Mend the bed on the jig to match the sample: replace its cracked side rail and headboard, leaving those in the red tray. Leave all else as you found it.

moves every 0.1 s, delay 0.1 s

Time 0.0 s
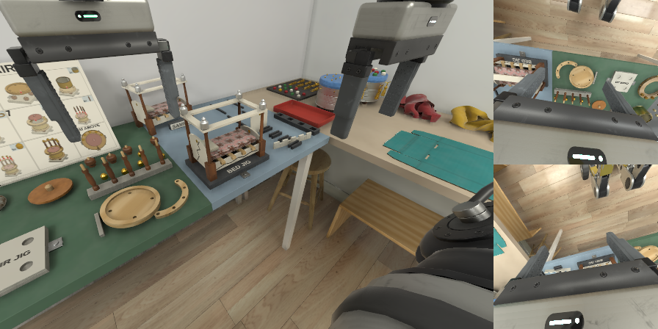C538 R541530314500600500417500445110e603493281 L460529311500600500417500445110e421487252 E466538

hold
R500498500 L500498500
R500492500e500492500 L500492500e500492500
R500484500e500483500 L500484500e500483500
R500477500e500478500 L500477500e500478500
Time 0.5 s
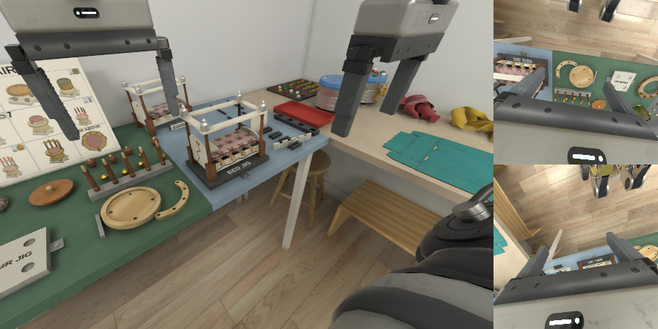C538 R541530314500600500417500445110e603493281 L460529311500600500417500445110e421488252 E466538

R500473500e499476499 L500474500e502477500
R500475500e499477499 L500475500e502478500
R500479500e500479500 L500479500e500480500
R500481500e500480500 L500480500e500480500
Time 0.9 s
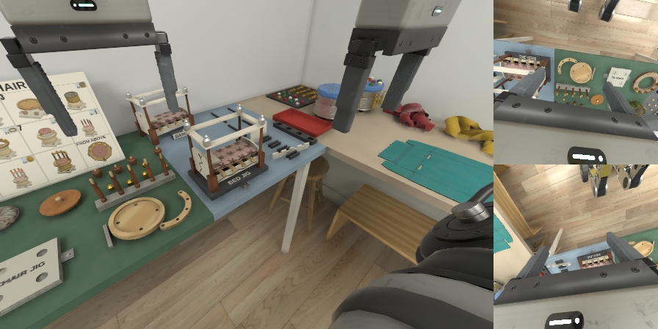C538 R541528314500600500417500445110e602493280 L460527311500600500417500445110e422488252 E466538

R500481500e500481500 L500481500e500480500
R500481500e500481500 L500481500e500481500
R500482500e500481500 L500482500e499481500
R500485500e501483501 L500485500e498482500
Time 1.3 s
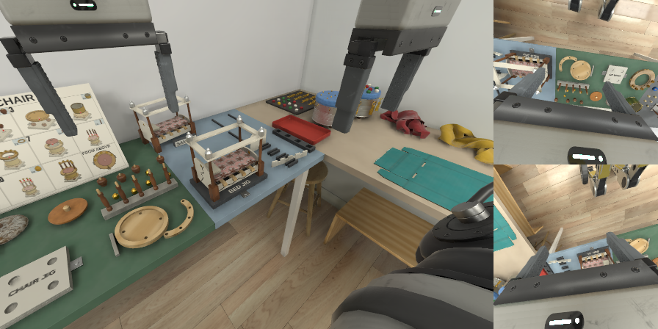C538 R541528314500600500417500445110e602493280 L460527311500600500417500445110e422488252 E466538

R500492500e502488502 L500492500e497487500
R500498500
hold
hold
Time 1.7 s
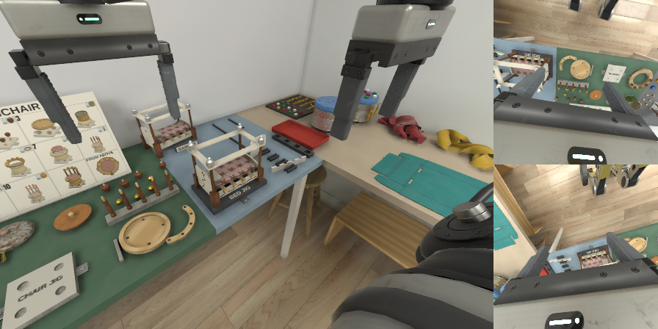C538 R541531314500600500417500445110e603493281 L460530311500600500417500445110e421487252 E466538

hold
hold
B500500498
B501500492
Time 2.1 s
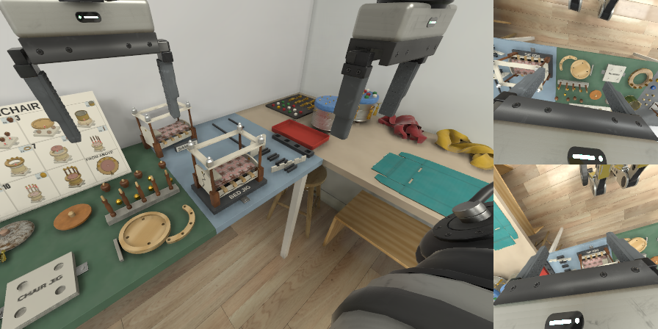C538 R541530314500600500417500445110e603493281 L460529311500600500417500445110e421487252 E466538

B501500484
B502500475
B502500468
B503500460
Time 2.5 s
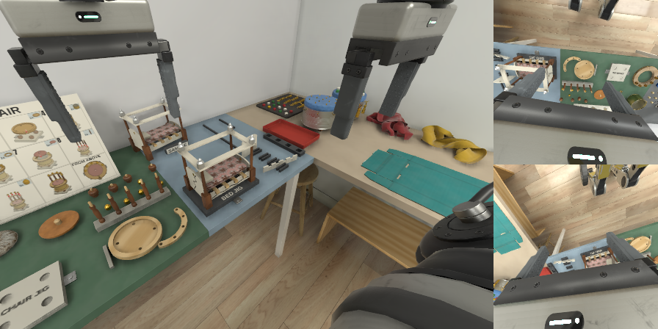C538 R541530314500600500417500445110e602493282 L460529311500600500417500445110e421487251 E466538

R501500500 B503500453
L501500500 B504500447
B504500441
B504499435
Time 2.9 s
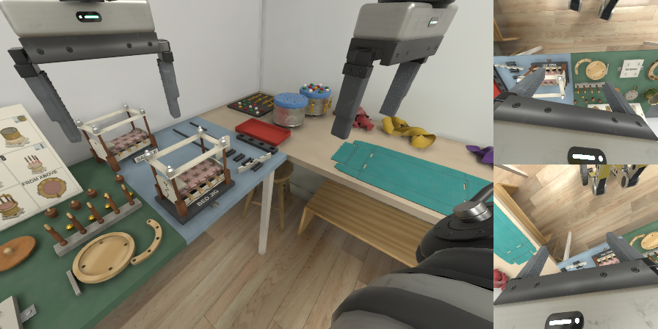C538 R541530314500600500417500445110e602493283 L460529311500600500417500445110e421487250 E466538

B505499431
L501500501 B505500427
L500500501 B505500423
B505500420
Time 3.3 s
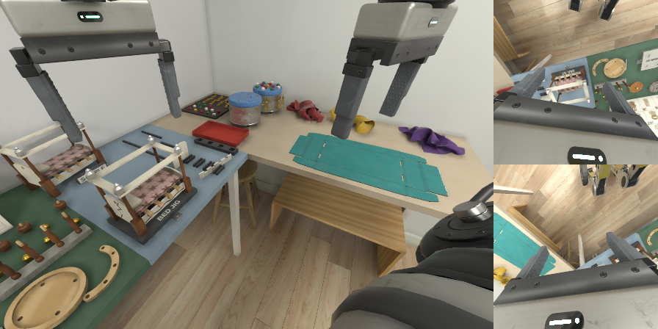C538 R541530314500600500417500445110e601493283 L460529311500600500417500445110e421487249 E466538

R501500499 B506499419
B506499418
B506500418
B505500419
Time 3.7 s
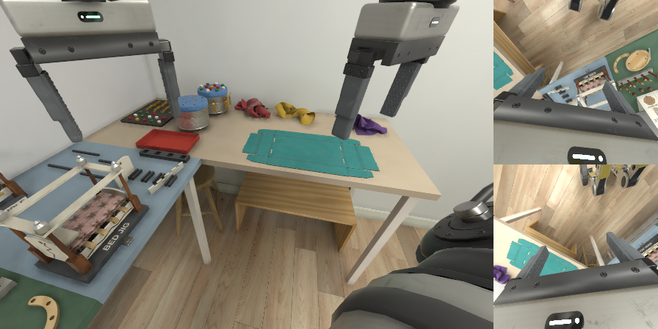C538 R541530313500600500417500445110e601493283 L460529311500600500417500445110e421487249 E466538

B505500420
B505499423
B506499426
B505500429
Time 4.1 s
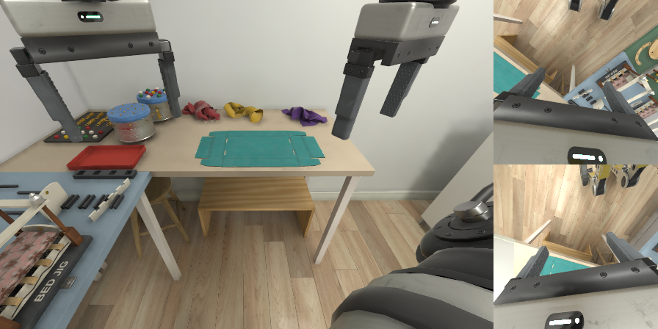C538 R541530313500600500417500445110e601493283 L460529311500600500417500445110e421487249 E466538

B504500434
B504500440
B504500445
R499500501 B504500451
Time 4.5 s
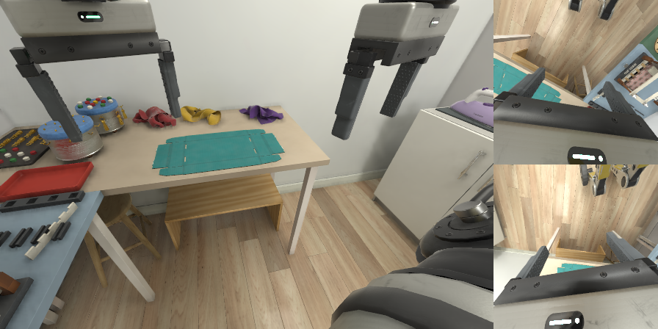C538 R541530313500600500417500445110e602493283 L460529311500600500417500445110e421487250 E466538

B503500458
B502500466
L499500499 B502500474
B501500482
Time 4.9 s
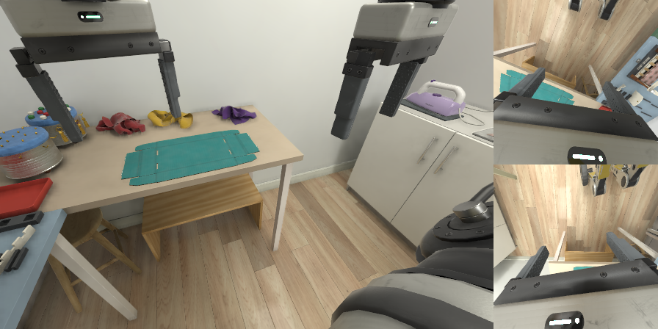C538 R541530314500600500417500445110e602493282 L460529311500600500417500445110e421487251 E466538

B501500489
R499500500 B502500496
B509500500
B520500501
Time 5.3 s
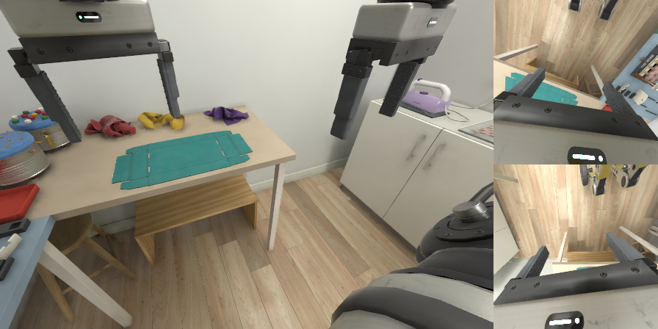C538 R541530314500600500417500445110e603493281 L460529311500600500417500445110e421487252 E466538

B533500500
B543500500
B552500501
B558500501
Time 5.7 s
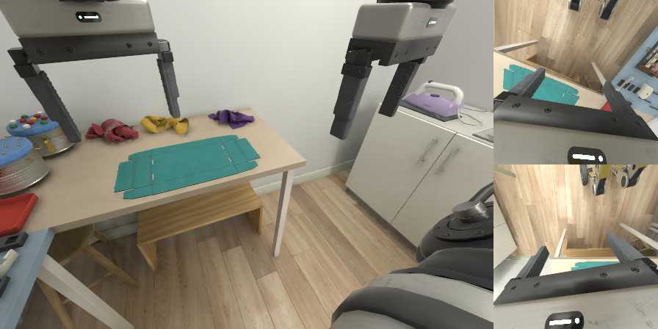C538 R541530314500600500417500445110e604493279 L460529311500600500417500445110e423487249 E466538

L499500501 B562500500
B564500500
B563500500
B560500501
